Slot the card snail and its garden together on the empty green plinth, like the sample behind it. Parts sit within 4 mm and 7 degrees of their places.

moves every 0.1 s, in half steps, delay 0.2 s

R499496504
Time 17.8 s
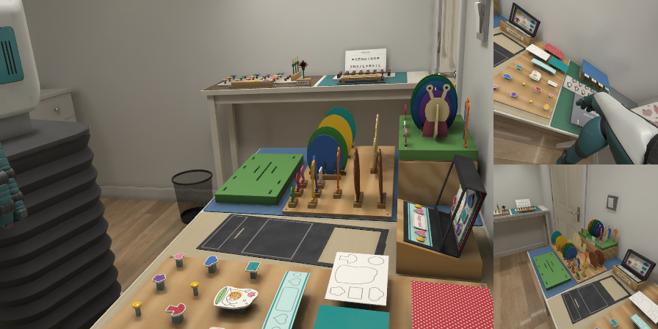C518 R421542369500600500586500449096t515488623i521606624m504606625r487607622l472604602e360557403

hold
Ri501500500r500489501l500498501
Ri502500500m501500500r500458494l502476507
Rm502500500r502437467l506446496
Rm502500500r503451448l507440468
Ri501500500r502479458l505464455
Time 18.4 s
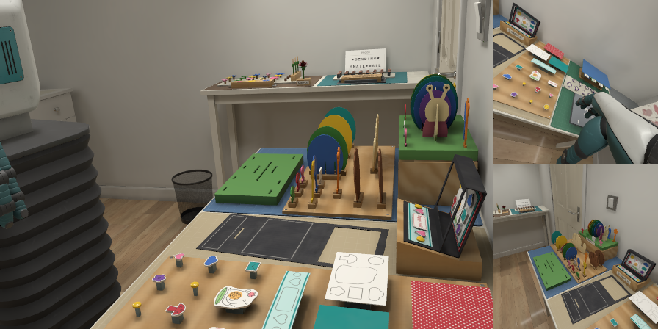C518 R421542369500600500586501449096t515488623i523605624m505606625r488560612l474575609e360557403

Rl501490466
Rl500501485
Rt500501500i500499500m500499500r500501495
R500488502t500512501i500485501m500488500l501501497
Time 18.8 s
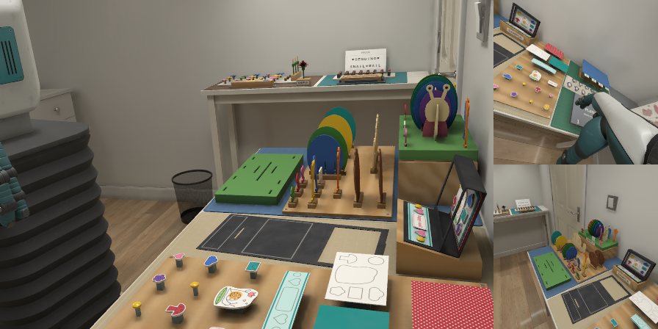C518 R421542369500600500586501449096t515488623i524605624m506606625r490539570l478538563e359557403

R500476502i500485501
R500472502t500514501i500488500m500488500l500500499
R500482502t500512500i500489500m500488500
Rt500513500i500488500m500488500
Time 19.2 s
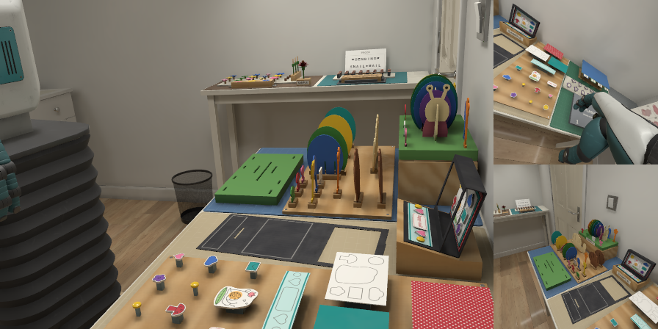C518 R421539369500600500586500449076t515501624i524590625m506594625r490540566l479539560e361555402

Rt500512500i500488500m500488500
Rt500511500i500488500m500488500
Rt500510500i500488500m500488500
Rt500509500i500488500m500488500
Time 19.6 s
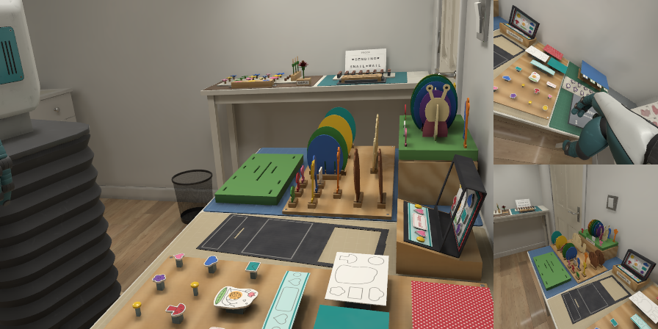C518 R421538369500600500586501449045t515516625i524575626m506578625r490540566l478539560e361555402

R499492504498500498500t500510500i500494500m500488500
R499480504t500510500i500495500m500494500e489486494
R499462504t500504500m500496500e491468496
R501448504e498450502
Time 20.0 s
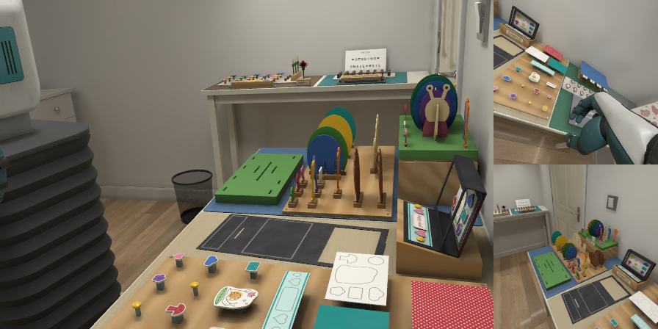C518 R421537369500600500586500449021t515528625i524564626m506564626r490540566l478539560e361554401

R501440504t501508498i499496499m500495498r500500499l501500499e502442502
R501440504t500502500i500500499m500499500r501500500l501500500e504442501
R501448504i500501500r500500501e500448500
R501454504r500500501e496452501
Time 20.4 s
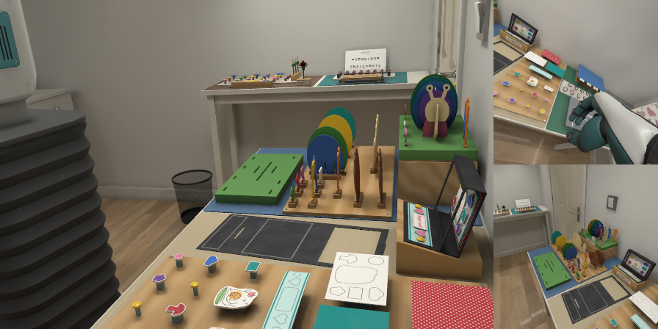C518 R421526369501600500586499449012t516534624i523560625m506560625r490540566l479539559e362544402

R500454502e494452501
R500454502500500502500e494452499
R499458504e492456501
R501468504e487462504
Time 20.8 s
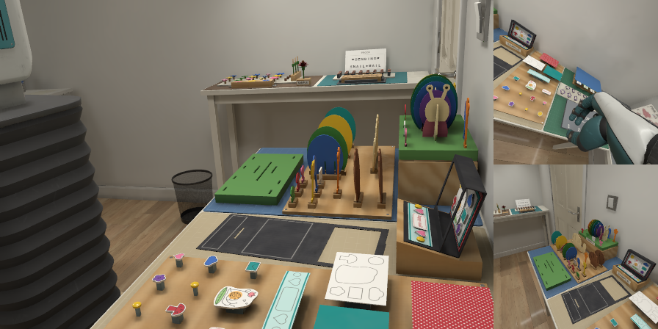C518 R421518369500600500586500449016t515531625i523562625m506562626r490540566l479539560e363535403

R501482504500500500500
hold
hold
hold
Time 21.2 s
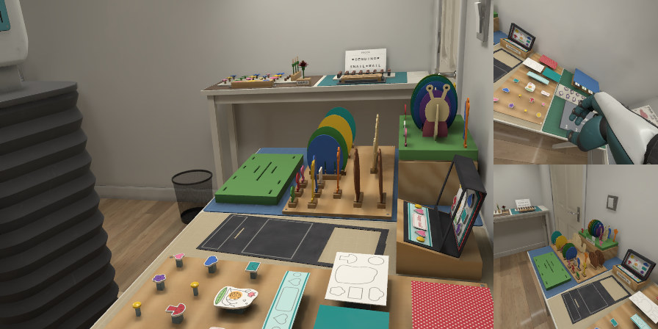C518 R422514369500600500586500449016t515531625i523562625m506562626r490540566l479539560e361530404

hold
hold
B500501502
B499502508
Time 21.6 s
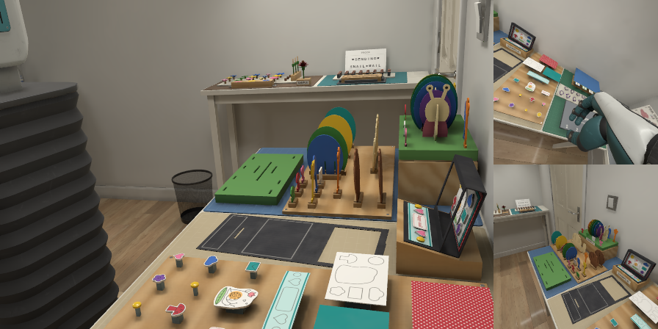C518 R421514369500600500586500449016t515531625i523562625m506562626r490540566l479539560e362530404

B498505517
B497508527
B496511536
B495514544
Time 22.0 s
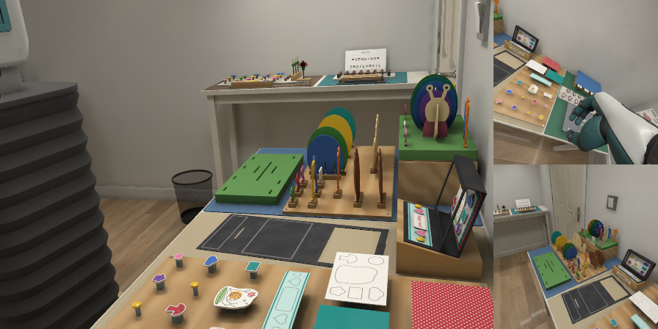C518 R427514374500600500588500453016t515531625i523562625m506562626r490540566l479539560e367530406

B494517552
B493518559
B491520566
B491522572
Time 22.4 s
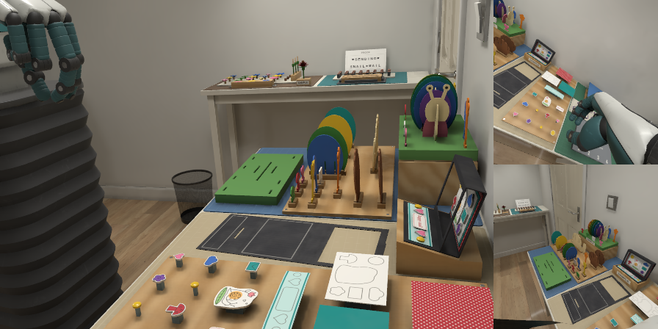C518 R446514392500600500594500466016t515531625i523562625m506562626r490540566l479539560e381530416

B490523575
B490524580
B489525584
B489526585
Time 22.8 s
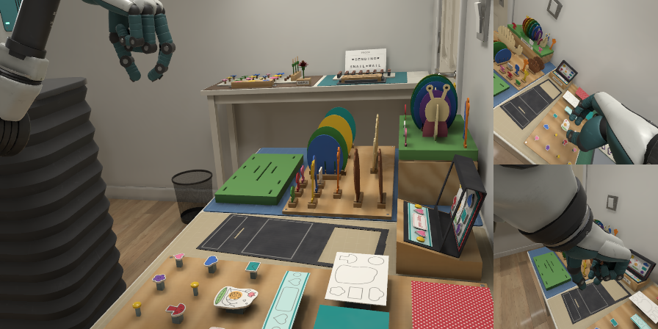C518 R467514424500600500599500487016t515531625i523562625m506562626r490540566l479539560e399530433

B489526586
B489525584
B489525583
B489525582
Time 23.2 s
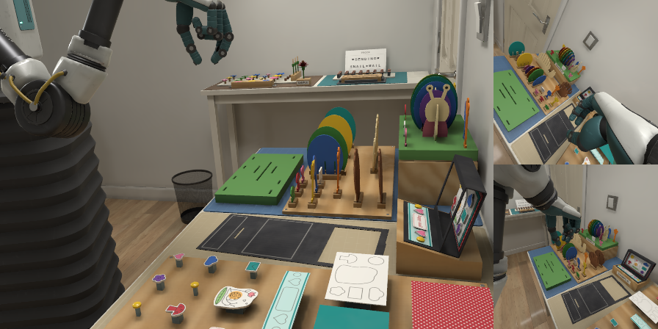C518 R483514465500600500599500512016t515531625i523562625m506562626r490540566l479539560e414530456

B490524578
B491523575
B492521568
B492519562
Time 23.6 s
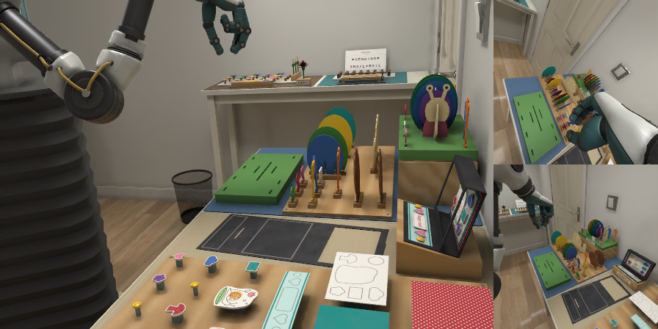C518 R487514505500600500594500534016t515531625i523562625m506562626r490540566l479539560e423530481

B493516554
B494514548
B496512539
B497510530
